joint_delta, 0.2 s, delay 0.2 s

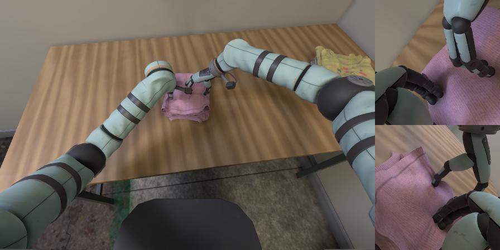R joints 75 35 -71 64 123 -58 -37, 577 -41 21, 0 4 -100, 14 99 4, 44, tips 13 11 104, 18 68 105, 4 68 105. L joints 46 12 -30 88 34 -98 71, 582 61 19, 4 1 -100, -100 1 -4, 44, tips 12 -11 104, 18 -68 105, 3 -68 105. Torso joints 224. Base. Head 0 52. Camera 143 0 530, 49 0 -87, 0 -100 0

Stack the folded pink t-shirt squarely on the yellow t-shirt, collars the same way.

R498492511473521472467499t500499500i499499500m500500500 L513506473490505493551501t502501500i500500501m500499501 B500500500 E499500
